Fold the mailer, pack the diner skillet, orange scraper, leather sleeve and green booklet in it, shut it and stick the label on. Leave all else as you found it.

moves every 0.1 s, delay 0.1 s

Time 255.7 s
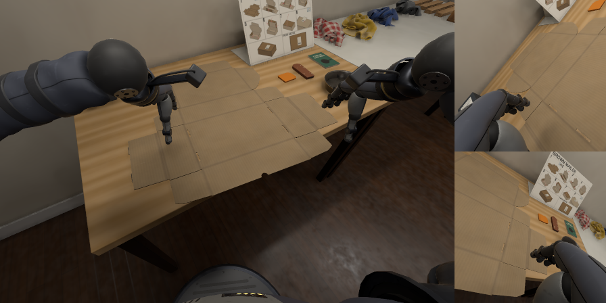C552 R569584337500600500491500600096t515488623i521606624m504606625r487607622l472604602e629576274 L466587338500600500510500400096t515512623i521394624m504394625r487393622l472396602e392555293 E495552

hold
R500498500 L500498500
R500494500e500494500 L500494500e500494500
R500489500e500488499 L500488500e500488500
R500483500e500482499 L500483500e500483500
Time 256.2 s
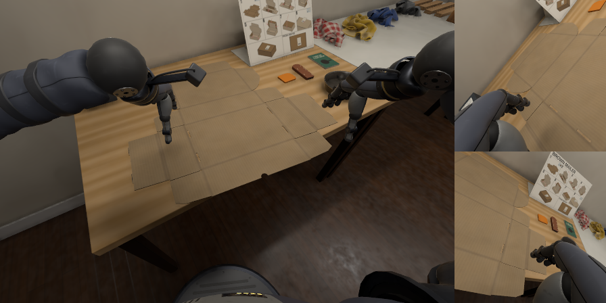C552 R569583337500600500491500600096t515488623i521606624m504606625r487607622l472604602e629577274 L466586338500600500510500400096t515512623i521394624m504394625r487393622l472396602e392556293 E495552

R499479499e500479500 L500479499e500479500
R500474499e499477502 L500475499e500476500
R500472500e499477503 L500472500e501475501
R500474500e499477503 L500474500e501476501
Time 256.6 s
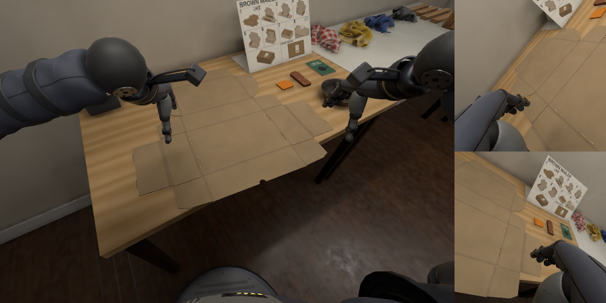C552 R569583337500600500491500600096t515488623i521606624m504606625r487607622l472604602e629577275 L466585338500600500510500400096t515512623i521394624m504394625r487393622l472396602e392556293 E495552

R500479500e500480501 L500479500e500479500
R500482500e500481499 L500482500e500482500
R500479500e500479500 L500480500e500480500
R500479500e500479500 L500480500e500479500
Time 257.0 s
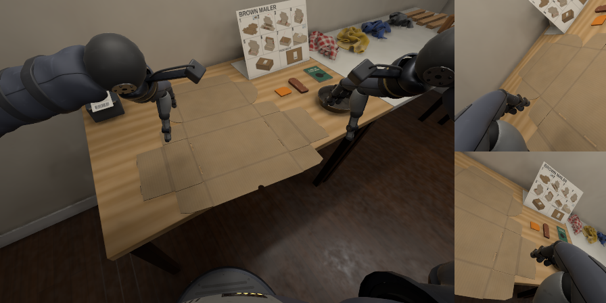C552 R569582337500600500491500600096t515488623i521606624m504606625r487607622l472604602e629577275 L466585338500600500510500400096t515512623i521394624m504394625r487393622l472396602e392556293 E495552

R500480500e500480500 L500479500e500479500
R500481500e500480499 L500481500e500481500
R500479500e500479499 L500479500e500479500
R500478500e500478500 L500478499e500478500
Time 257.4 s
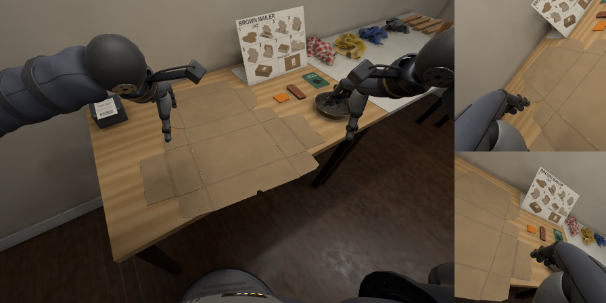C552 R569582337500600500491500600096t515488623i521606624m504606625r487607622l472604602e629577275 L466585338500600500510500400096t515512623i521394624m504394625r487393622l472396602e392556293 E495552

R500479500e501478500 L500479499e500479500
R500481499e500481500 L500481500e500481500
R500482500e500482499 L500482500e500481500
R500480500e500480500 L500480500e500480500
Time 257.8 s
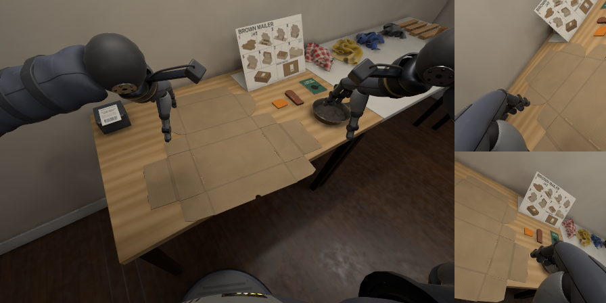C552 R569582337500600500491500600096t515488623i521606624m504606625r487607622l472604602e629577275 L466585338500600500510500400096t515512623i521394624m504394625r487393622l472396602e392556293 E495552

R500480500e500480500 L499480500e500481500
R500484500e501481498 L499483500e499482499
R500489500e502484496 L500489500e499485499
R500494499e501491497 L500495500
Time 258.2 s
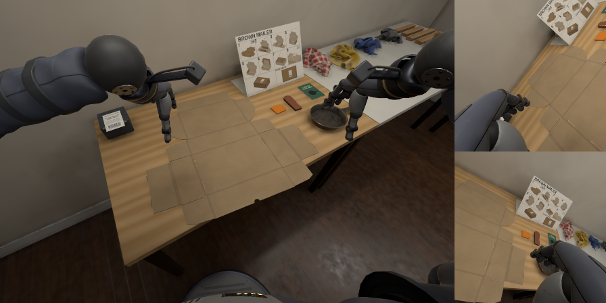C552 R569583337500600500491500600096t515488623i521606624m504606625r487607622l472604602e629576275 L466586338500600500510500400096t515512623i521394624m504394625r487393622l472396602e392555293 E495552

hold
hold
L500499500
B500500502
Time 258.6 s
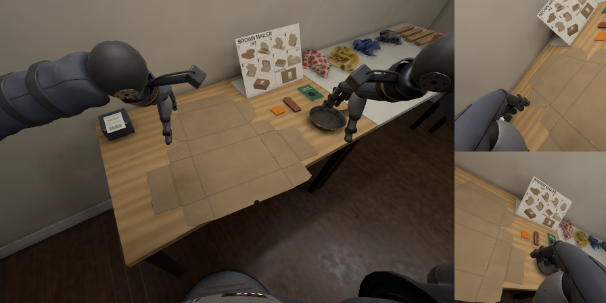C552 R569584337500600500491500600096t515488623i521606624m504606625r487607622l472604602e629576274 L466587338500600500510500400096t515512623i521394624m504394625r487393622l472396602e391555293 E495552

B500500507
B500500514
B500500521
R498500501 B500500527
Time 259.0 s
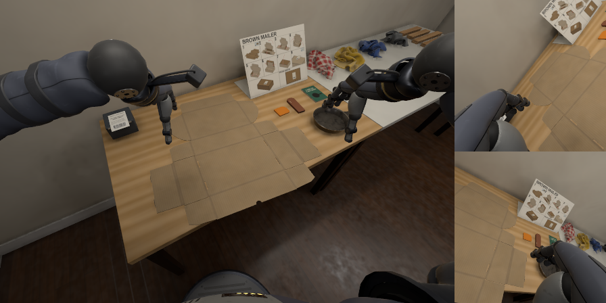C552 R569584337500600500491500600096t515488623i521606624m504606625r487607622l472604602e630576273 L466587338500600500510500400096t515512623i521394624m504394625r487393622l472396602e392555294 E495552

B500500532
B500500538
L499500499 B500500544
B500500550
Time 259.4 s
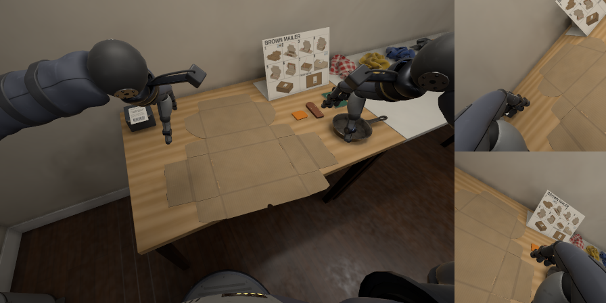C552 R568584337500600500491500600096t515488623i521606624m504606625r487607622l472604602e630576272 L466587338500600500510500400096t515512623i521394624m504394625r487393622l472396602e393555295 E495552

R499499500 B500500554
B500500559
L499499500 B500500564
B500500568
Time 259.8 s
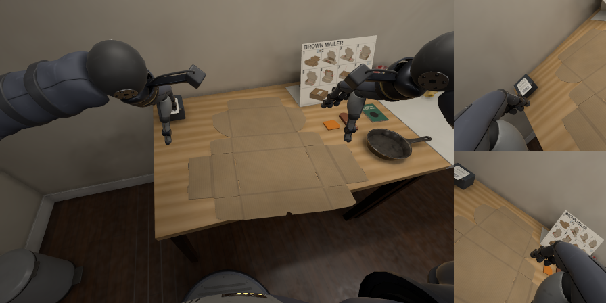C552 R568584338500600500491500600096t515488623i521606624m504606625r487607622l472604602e630576272 L466587338500600500510500400096t515512623i521394624m504394625r487393622l472396602e393555295 E495552

B500500571
B500500574
R499500500 B500500577
B500500580
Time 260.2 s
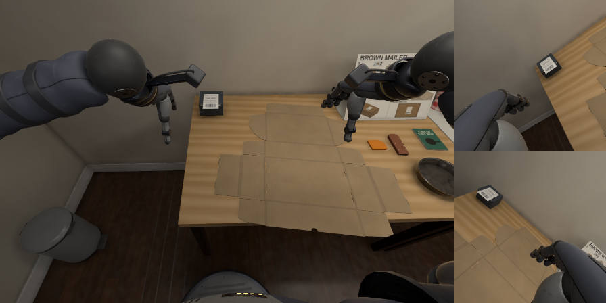C552 R568584338500600500491500600096t515488623i521606624m504606625r487607622l472604602e631576271 L466586338500600500510500400096t515512623i521394624m504394625r487393622l472396602e393555296 E495552

L499500499 B500500582
B500500583
B500500584
B500500584
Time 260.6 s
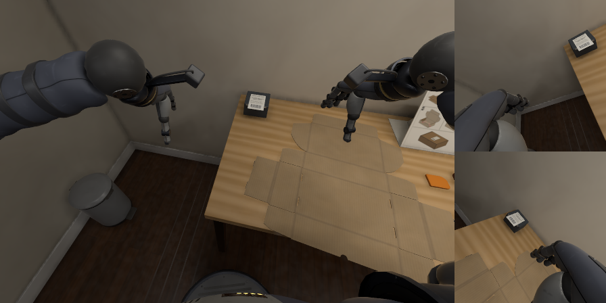C552 R568584338500600500491500600096t515488623i521606624m504606625r487607622l472604602e629576275 L466587338500600500510500400096t515512623i521394624m504394625r487393622l472396602e391555292 E495552

B500500584
B500500584
B500500583
B500500581
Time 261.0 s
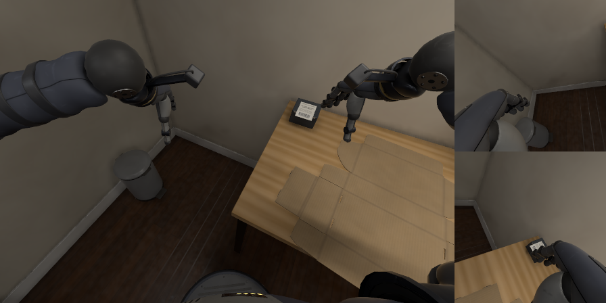C552 R568584338500600500491500600096t515488623i521606624m504606625r487607622l472604602e631576271 L466587338500600500510500400096t515512623i521394624m504394625r487393622l472396602e393555296 E495552

B500500579
R500499499 B500500577
B500500574
B500500570
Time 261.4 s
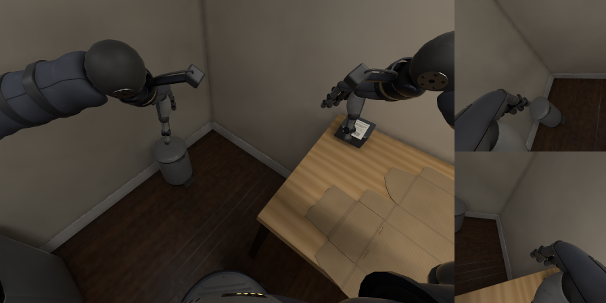C552 R568584338500600500491500600096t515488623i521606624m504606625r487607622l472604602e631576271 L466587338500600500510500400096t515512623i521394624m504394625r487393622l472396602e393555295 E495552

B500500566
L501500500 B500500561
B500500557
B500500552
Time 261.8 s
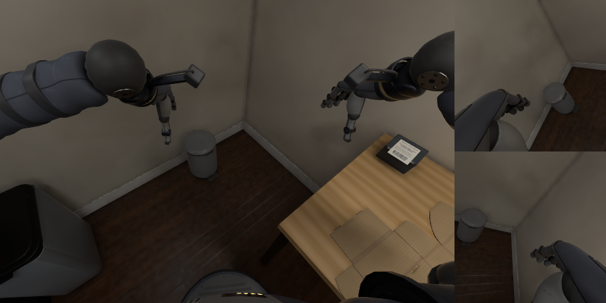C552 R568584338500600500491500600096t515488623i521606624m504606625r487607622l472604602e629576275 L466587338500600500510500400096t515512623i521394624m504394625r487393622l472396602e391555292 E495552

R501500499 B500500547
B500500541
B500500536
L501499500 B500500530
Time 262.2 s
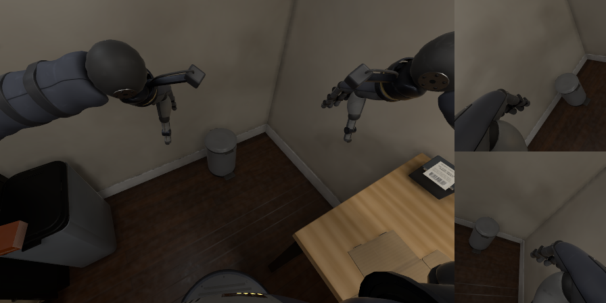C552 R568584337500600500491500600096t515488623i521606624m504606625r487607622l472604602e630576273 L466587338500600500510500400096t515512623i521394624m504394625r487393622l472396602e392555294 E495552

R501500500 B500500524
B500500517
R501500499 L501500500 B500500511
R501500499
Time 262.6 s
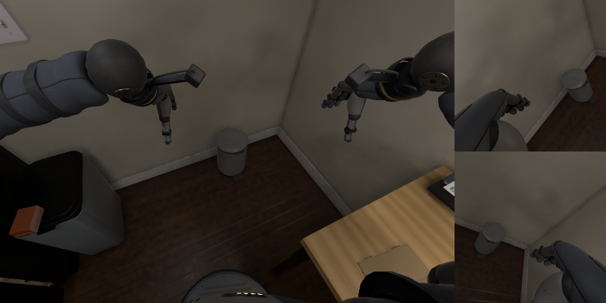C552 R569584337500600500491500600096t515488623i521606624m504606625r487607622l472604602e630576274 L466586338500600500510500400096t515512623i521394624m504394625r487393622l472396602e392555293 E495552

L501500500 B495500501
B485500499
B474500499
B464500500
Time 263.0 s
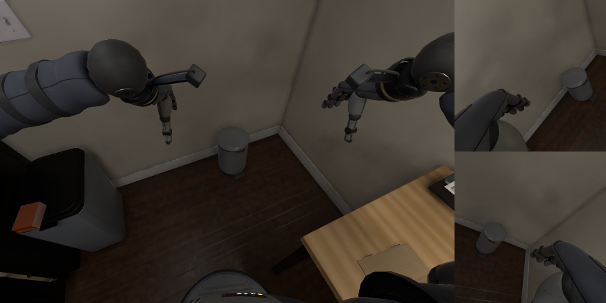C553 R569584337500600499491501600096t515488623i521606624m504606625r487607622l472604602e629576273 L466587338500600499510499400096t515512623i521394624m504394625r487393622l472396602e392555291 E495552

B455500500
B447500500
B441500500
B436500501
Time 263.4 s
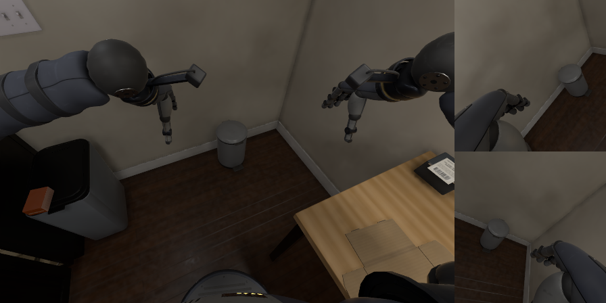C552 R569584337500600500491500600096t515488623i521606624m504606625r487607622l472604602e629576277 L466587338500600500510500400096t515512623i521394624m504394625r487393622l472396602e391555296 E495552

B434500501
B434500501
B436500500
B440500500
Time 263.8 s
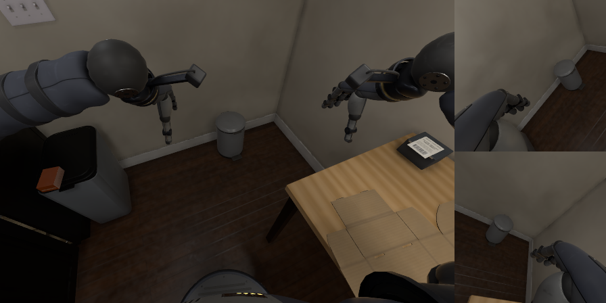C552 R569584337500600500491500600096t515488623i521606624m504606625r487607622l472604602e629576278 L466586338500600500510500400096t515512623i521394624m504394625r487393622l472396602e391555297 E495552

B446500500
B453500500
B462500500
B472500501
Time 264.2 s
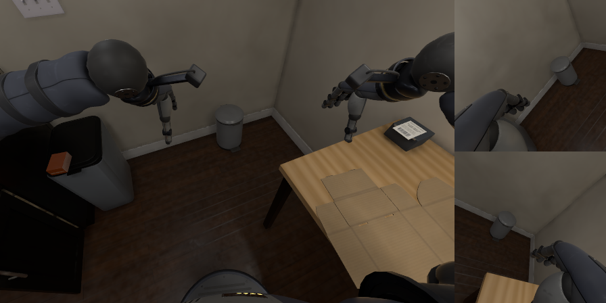C552 R569584337500600500491500600096t515488623i521606624m504606625r487607622l472604602e629576277 L466586338500600500510500400096t515512623i521394624m504394625r487393622l472396602e391555296 E495552

B483500501
B493500499
B499500495
R500501503 B501500488
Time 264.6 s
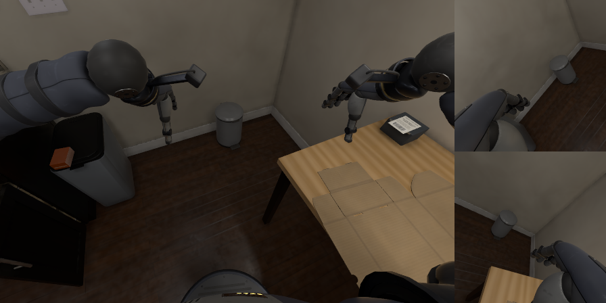C552 R569584337500600500491500600096t515488623i521606624m504606625r487607622l472604602e629576275 L466586338500600500510500400096t515512623i521394624m504394625r487393622l472396602e391555293 E495552

B501500479
B500500470
R502499498 L502499498 B500500463
B500500456
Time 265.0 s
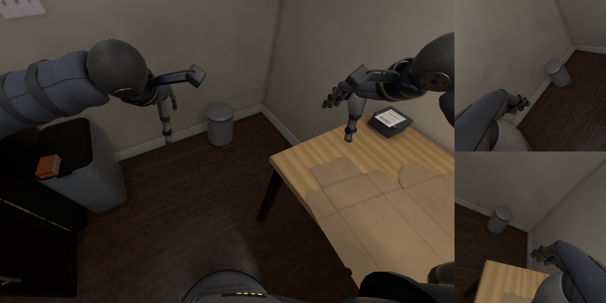C552 R569584337500600500491500600096t515488623i521606624m504606625r487607622l472604602e629576276 L466587338500600500510500400096t515512623i521394624m504394625r487393622l472396602e391555291 E495552

L501500501 B500500450
R500501500 B500500444
B500500438
B500500432
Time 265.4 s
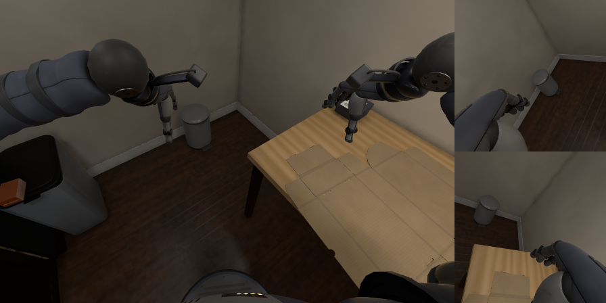C552 R569584337500600500491500600096t515488623i521606624m504606625r487607622l472604602e630576274 L466587338500600500510500400096t515512623i521394624m504394625r487393622l472396602e392555293 E495552

B500500428
R501500499 L501500500 B500500425
L501500500 B500500422
B500500419
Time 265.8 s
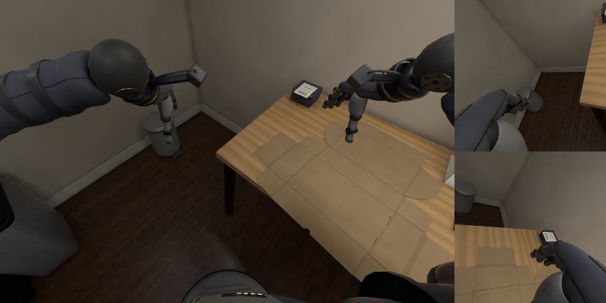C552 R569584337500600500491500600096t515488623i521606624m504606625r487607622l472604602e628576277 L467587338500600500510500400096t515512623i521394624m504394625r487393622l472396602e390555290 E495552

B500500418
B500500418
B500500418
B500500419
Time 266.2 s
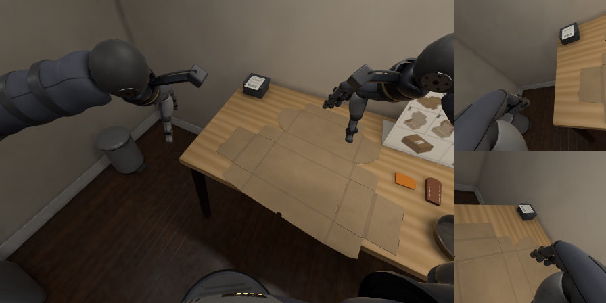C552 R569584337500600500491500600096t515488623i521606624m504606625r487607622l472604602e628576277 L467587338500600500510500400096t515512623i521394624m504394625r487393622l472396602e390555290 E495552

B500500421
B500500424
B500500428
B500500433
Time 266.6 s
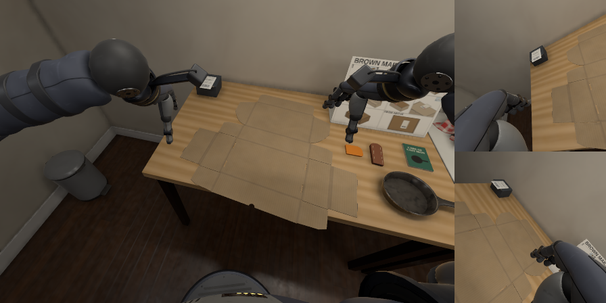C552 R569584337500600500491500600096t515488623i521606624m504606625r487607622l472604602e628576277 L467587338500600500510500400096t515512623i521394624m504394625r487393622l472396602e390555290 E495552

B500500438
B500500443
L499500499 B500500449
R499499500 B500500456
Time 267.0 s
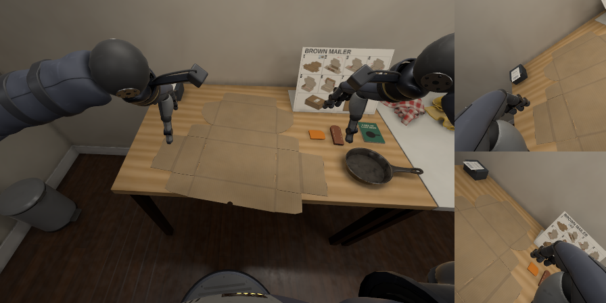C552 R569584337500600500491500600096t515488623i521606624m504606625r487607622l472604602e629576276 L467587338500600500510500400096t515512623i521394624m504394625r487393622l472396602e391555291 E495552

B500500463
L498500500 B500500471
R499500501 B500500479
B500500487
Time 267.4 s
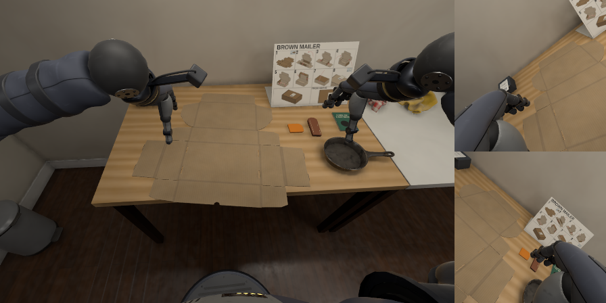C552 R569584337500600500491500600096t515488623i521606624m504606625r487607622l472604602e629576275 L466587338500600500510500400096t515512623i521394624m504394625r487393622l472396602e391555292 E495552

R498500500
hold
hold
hold
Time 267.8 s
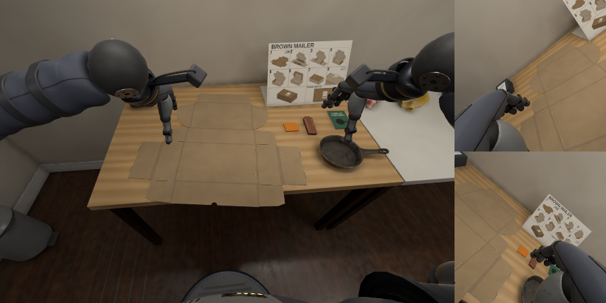C552 R569584337500600500491500600096t515488623i521606624m504606625r487607622l472604602e629576274 L466587338500600500510500400096t515512623i521394624m504394625r487393622l472396602e392555293 E495552

hold
hold
E505500
E516500
E524499
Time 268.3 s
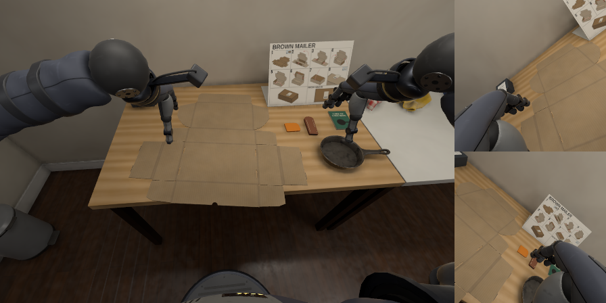C552 R570584337500600500492500600096t515488623i521606624m504606625r487607622l472604602e630576273 L467587339500600500509500400096t515512623i521394624m504394625r487393622l472396602e392555294 E495552

E521499
hold
hold
hold
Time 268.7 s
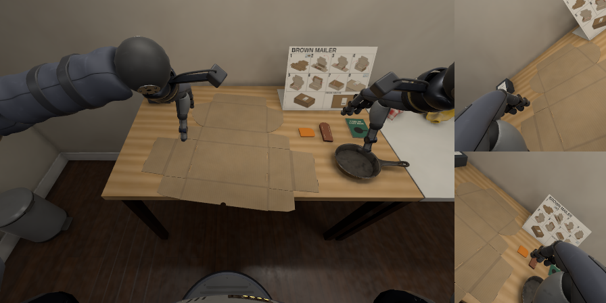C552 R578584331500600500500500600096t515488623i521606624m504606625r487607622l472604602e633576263 L476587341500600500501500400096t515512623i521394624m504394625r487393622l472396602e398555303 E500552

hold
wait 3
R500500503
R502502511501501501500
R504504522501502503500e493513509
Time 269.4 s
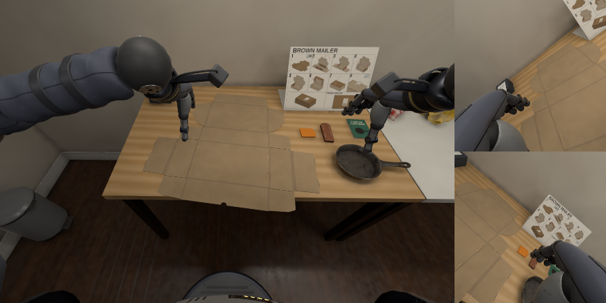C552 R579584332500600500500500600096t515488623i521606624m504606625r487607622l472604602e633576263 L477587341500600500500500400096t515512623i521394624m504394625r487393622l472396602e398555303 E500552

R506509532502503504500e486521515
R508515541502504504500e482525518
R509523547501505503500e477528521
R509532549499505502500e472530523
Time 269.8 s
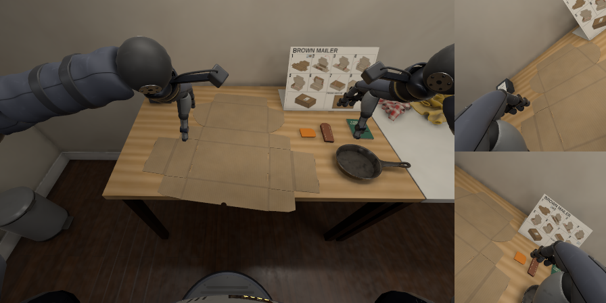C552 R581589347494600502506498600096t515488623i521606624m504606625r487607622l472604602e627584268 L477587341500600500500500400096t515512623i521394624m504394625r487393622l472396602e398555303 E500552

R507542547497505501500e468532522
R503551543496505500500e465531520
R499556536494504499500e463529518
R495557527493503497500e463526515
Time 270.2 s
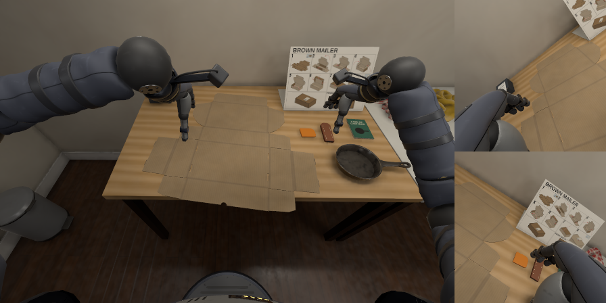C552 R584608366492600496513505599096t515488623i521606624m504606625r487607622l472604602e614597278 L477587341500600500500500400096t515512623i521394624m504394625r487393622l472396602e398555303 E500552

R491555519493501496500e466522511
R490548513494500496500e470518508
R491537507495499497500e477513506
R493523503496499498500e485508503
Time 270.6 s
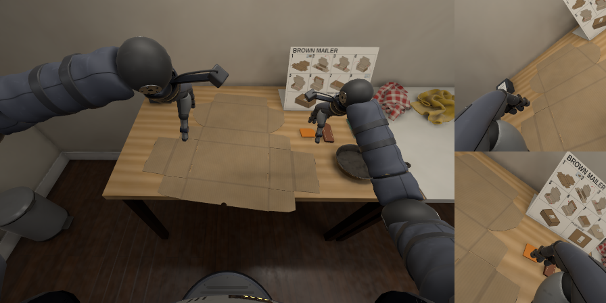C552 R580632374496599484514516598096t515488623i521606624m504606625r487607622l472604602e597608284 L477587341500600500500500400096t515512623i521394624m504394625r487393622l472396602e398555303 E500552

R497511501
hold
R500500499
hold
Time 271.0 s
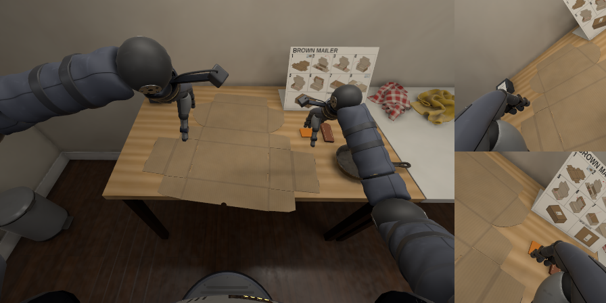C552 R579635374497598483514518597096t515488623i521606624m504606625r487607622l472604602e595609285 L477587341500600500500500400096t515512623i521394624m504394625r487393622l472396602e398555303 E500552

hold
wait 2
L501498503
L502495510501501499500e504503502
L504491519503503498500e506507503
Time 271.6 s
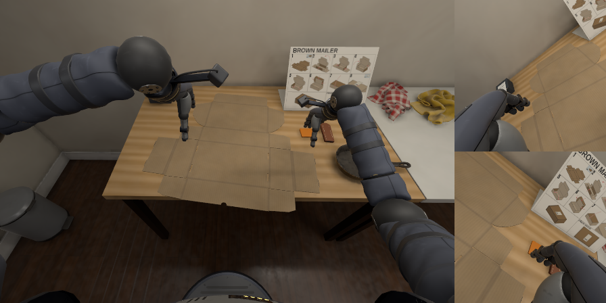C552 R579635374497598483514518597096t515488623i521606624m504606625r487607622l472604602e595609285 L477586342500600500500500400096t515512623i521394624m504394625r487393622l472396602e398555303 E500552

L505487528504503498500e508513505
L503484536505503497500e512516506
L500483543505504497500e513519506
L494484549506503497500e513522505
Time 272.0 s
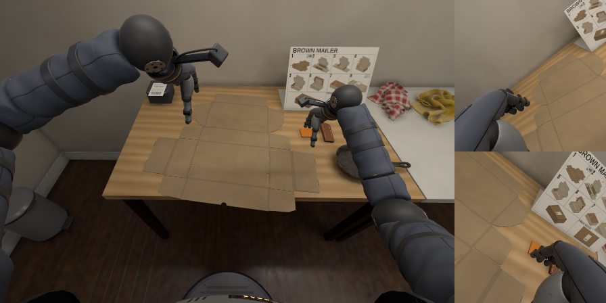C552 R579635374497598483514517597096t515488623i521606624m504606625r487607622l472604602e595609285 L479581353503600505496505400096t515512623i521394624m504394625r487393622l472396602e402560305 E500552

L486489553506502498500e516525505
L477496555504502499500e517526504
L469507554502501500500e518529502
L461521551500499501500e519532500
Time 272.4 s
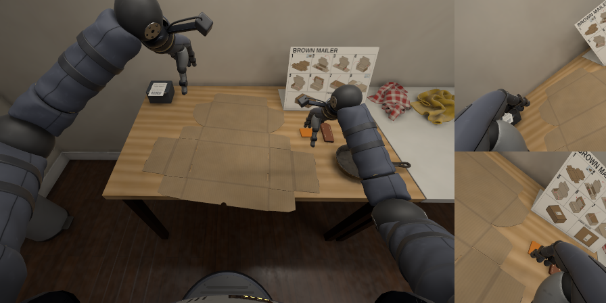C552 R579635374497598483514517597096t515488623i521606624m504606625r487607622l472604602e595609285 L473576376507599511492512401096t515512623i521394624m504394625r487393622l472396602e409570307 E500552

L456536544498499502500e519533498
L453550535495500503500e517532495
L454561525493500504500e517530494
L458568515491501504500e517528493
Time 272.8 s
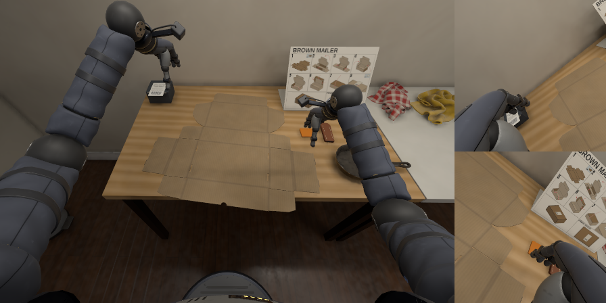C552 R579635374497598483514517597096t515488623i521606624m504606625r487607622l472604602e595609285 L452594397504600505491505400096t515512623i521394624m504394625r487393622l472396602e419586306 E500552

L465570505490502504500e515525492
L473567497490502503500e513522492
L480559492491503503500e511519492
L485547491493503502500e508514494
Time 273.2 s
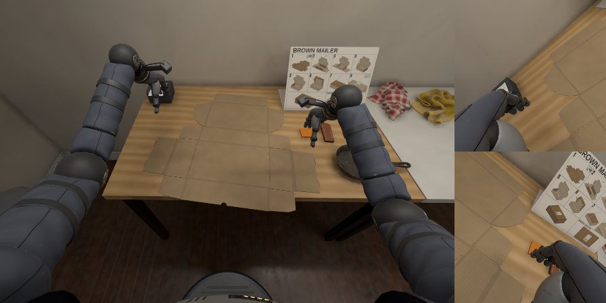C552 R579635374497598483514517597096t515488623i521606624m504606625r487607622l472604602e595609285 L439620398500600491489491401096t515512623i521394624m504394625r487393622l472396602e424594304 E500552

L491531492495502501500e505509495
L496516495e503505497
hold
hold
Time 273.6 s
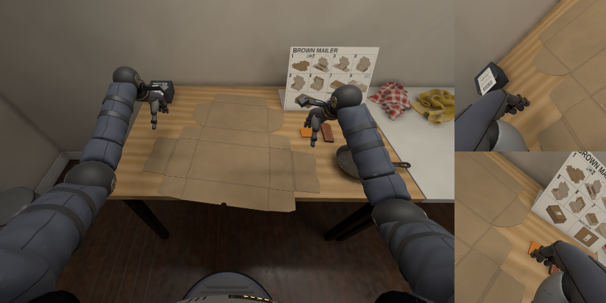C552 R579635374497598483514518597096t515488623i521606624m504606625r487607622l472604602e595609285 L435635395498598483486483403096t515512623i521394624m504394625r487393622l472396602e426598302 E500552

hold
L500500500
R500508500 L500509500
R500528500 L500529499
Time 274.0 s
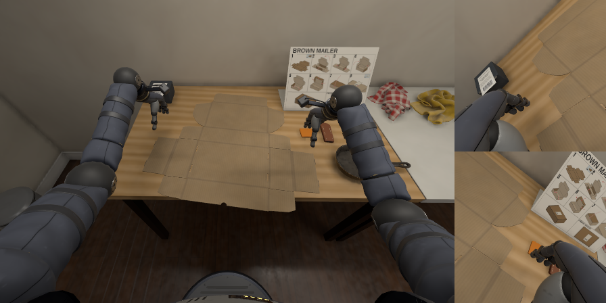C552 R579635374497598483514518597096t515488623i521606624m504606625r487607622l472604602e595609285 L435635395498599483486483402096t515512623i521394624m504394625r487393622l472396602e426599302 E500552

R500546499 L500546499
R500553499 L499552500500500501500
R500549500 L499549500
R500540499501501499500 L500541499
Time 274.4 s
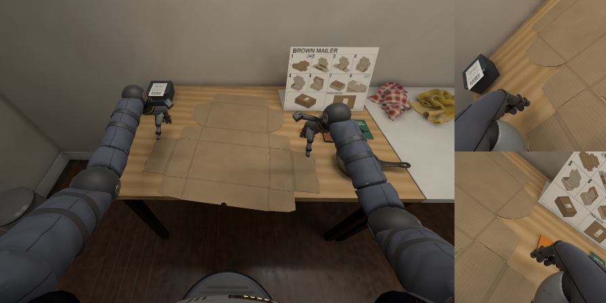C552 R579652374497598482514518597096t515488623i521606624m504606625r487607622l472604602e593613281 L434652395497598482486482403096t515512623i521394624m504394625r487393622l472396602e428602300 E500552

R500531498 L500531498
R499524498 L500523498
R500516499 L500516499
R500508499 L500508500
